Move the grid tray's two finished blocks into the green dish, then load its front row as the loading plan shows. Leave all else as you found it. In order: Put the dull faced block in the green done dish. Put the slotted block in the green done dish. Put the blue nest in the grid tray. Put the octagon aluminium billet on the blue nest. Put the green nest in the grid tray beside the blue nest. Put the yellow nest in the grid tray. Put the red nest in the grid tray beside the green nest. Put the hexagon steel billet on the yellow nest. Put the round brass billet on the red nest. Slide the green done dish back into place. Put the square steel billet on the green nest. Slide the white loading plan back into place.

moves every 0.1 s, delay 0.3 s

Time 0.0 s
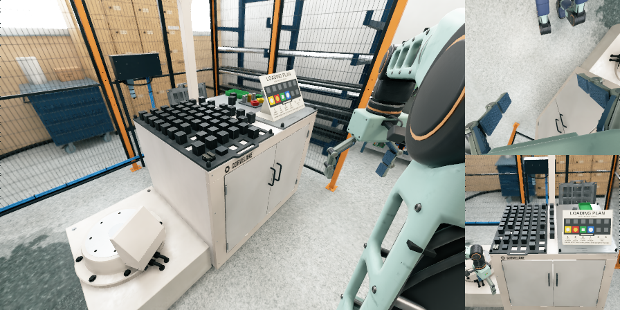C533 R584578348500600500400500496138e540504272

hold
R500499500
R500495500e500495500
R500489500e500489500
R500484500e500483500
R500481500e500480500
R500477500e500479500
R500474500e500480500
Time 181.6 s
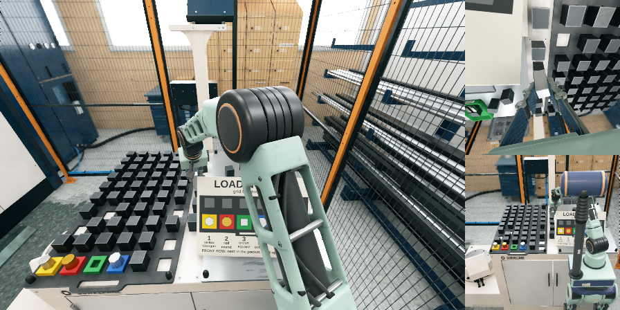C533 R458623401488591540404500472025e506522305

R459508467500504500500
R460509467500504500500
R461509467500505500500
R461508467500505500500
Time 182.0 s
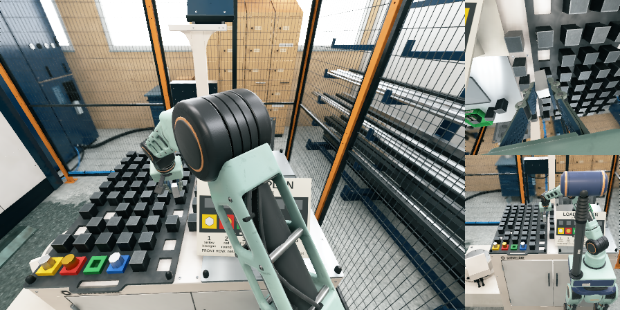C533 R440625387492591541402500479025e494522297

R459510466500504500500
R460510467500504500500
R461511467500504501500
R461512467500503501500
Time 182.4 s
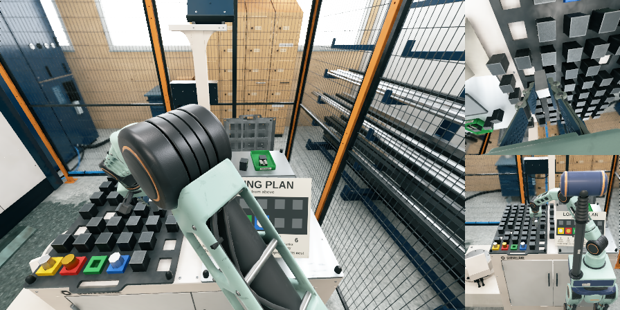C533 R422629372495591541401501486025e483525290

R461513468500503500500e476520490
R461513468500503500500e475523491
R461515469500503501500e475524489
R462517468500502501500e475526489
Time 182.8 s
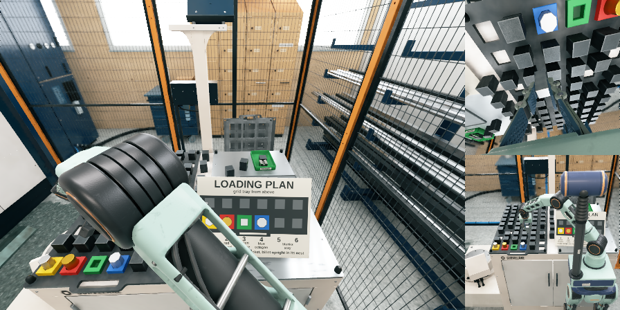C533 R404634358497591542400500492025e471532284

R464519469501502501500
R470520475
R477521481500500500500
R487517489
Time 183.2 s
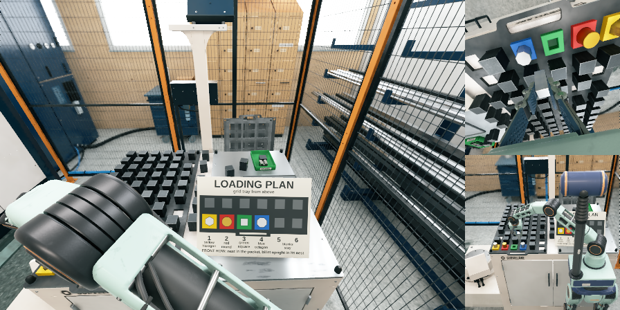C533 R387641344499591541400501497025e460543280

R495512496
R499505499
hold
hold
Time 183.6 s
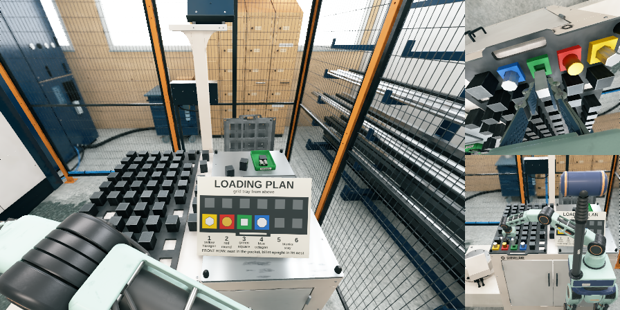C533 R377650335500591542400501498025e453554277

hold
R501500501
R501501501499501501500
R502502501
R502501500499500501500
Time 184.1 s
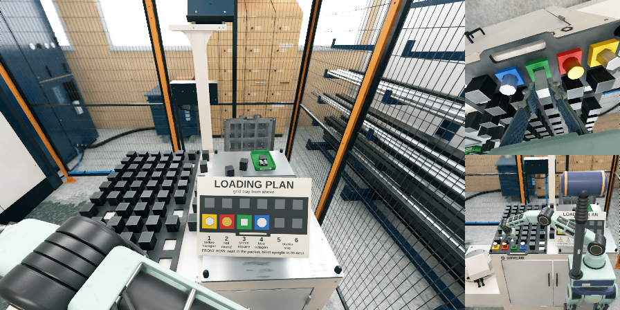C533 R376652335500591542400500498025e452555277

R501502499
R501503500
R501505500
R500505500
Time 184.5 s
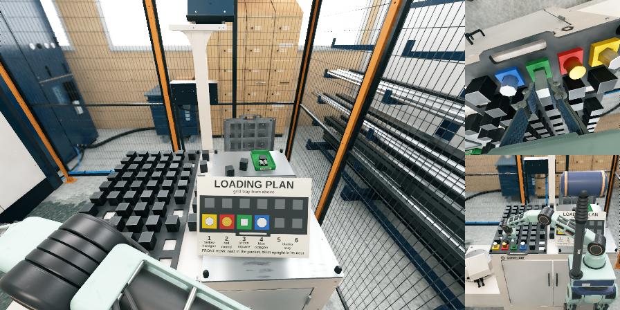C533 R377653335499591541400499499025e453555277

R500504499
R500504499
R500504500
R500504500
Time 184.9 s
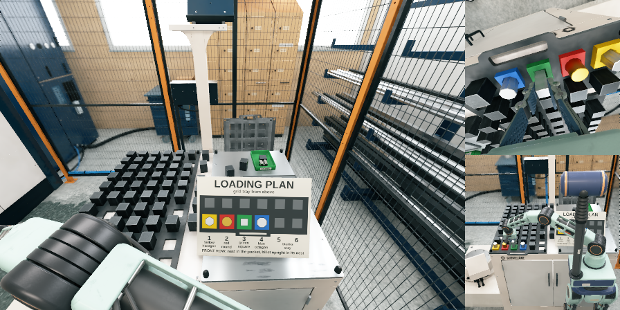C533 R377655335499592540400499499025e452555278

R500504500
R500504500
R500504500
R500504500
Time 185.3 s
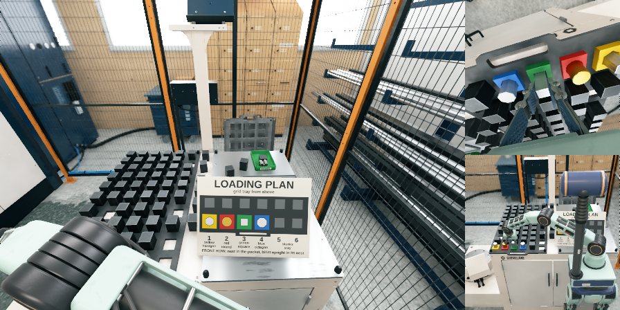C533 R377658335499591540400499499025e452557278

R501504499
R501504499
R500503500
R500503500
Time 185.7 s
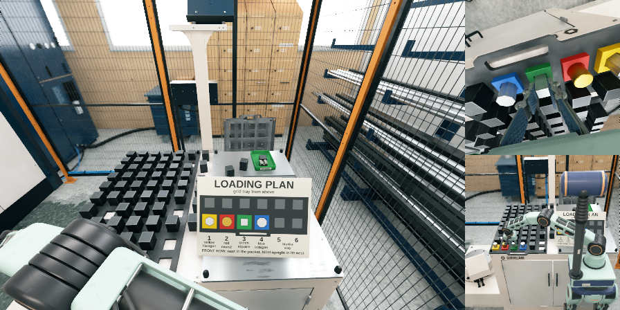C533 R377660335499591540400499499025e451558278

hold
hold
R500500500500500500500
hold
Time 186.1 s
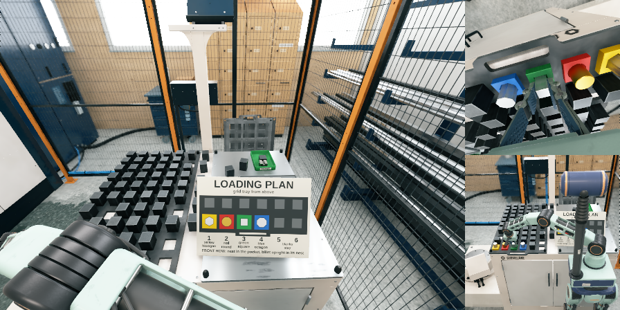C533 R377661335499591541400499499025e451558278

hold
hold
R500499500
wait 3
R500500500500500500510
hold
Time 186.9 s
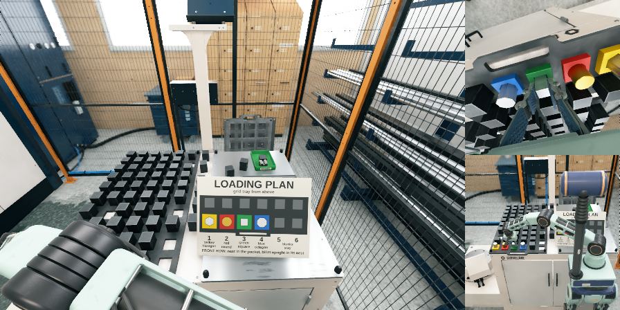C533 R377661335499591541400499499025e451558277

hold
hold
R500499500
R500496500
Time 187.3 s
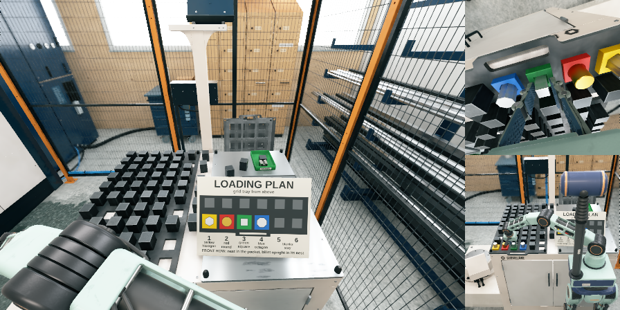C533 R377660335499591541400499499035e451558278

R500491500
R500483500
R502477501
R509476504
R519479508499501500479
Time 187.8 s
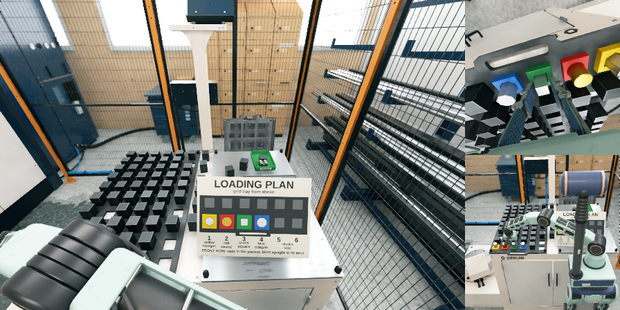C533 R377659335499591541400499499035e451557277

R532482514497501498500
R543485518495501495500
R549489520492503492500
R549491520490504489500
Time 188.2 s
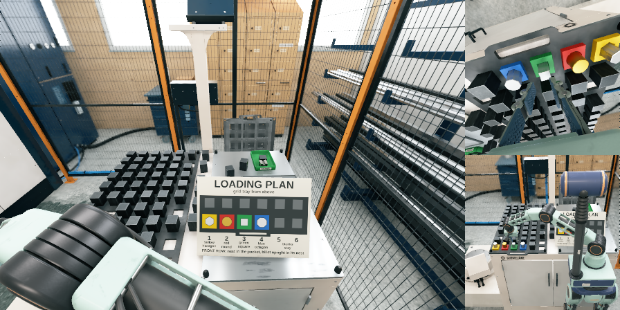C533 R381649337499591540400499499035e456549278

R550492521489504488500
R550492520489504488500
R550491520488504487500
R550491520488504487500
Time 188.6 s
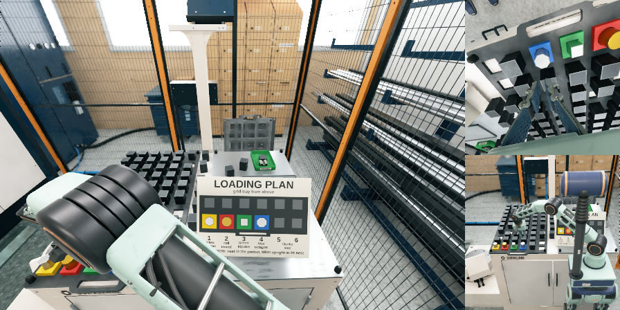C533 R401643345510595531400509502014e464541285

R550491521489504487500
R549489520490503488500
R548487519492503490500
R546487519493503493500
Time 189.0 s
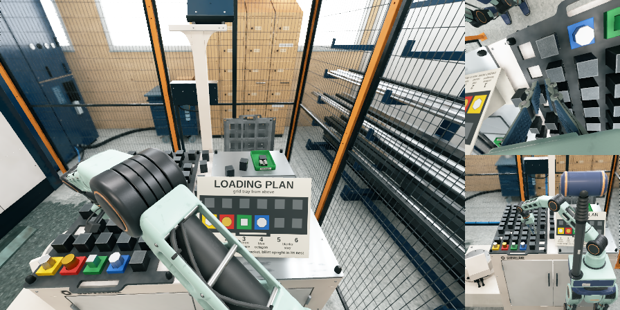C533 R423640354528595513404528504014e469541296

R539489517496501496500
R530492513499500498500
R518497507
R508502503
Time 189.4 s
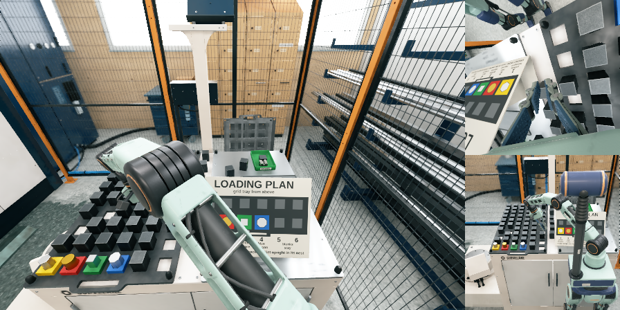C533 R444634362541591499409541504014e475543304

hold
hold
hold
R503500500
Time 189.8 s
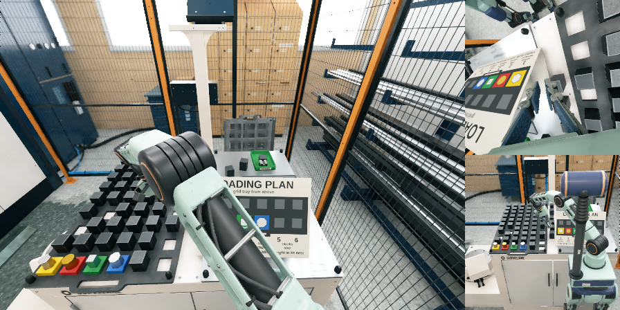C533 R453633366542591498409542503014e478540306

R505500500
R509499500
R512499500
R513499500
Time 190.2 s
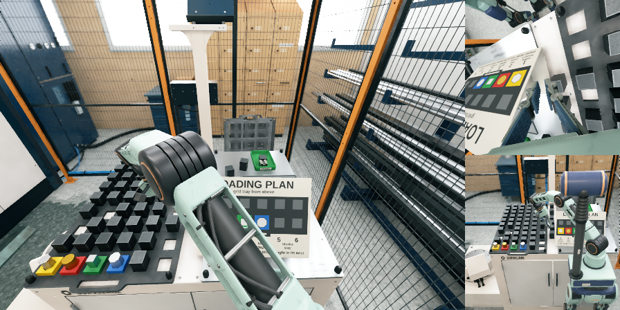C533 R454633366543590498410543503014e479540306

R512499500
R510499500
R510500500
R510500501
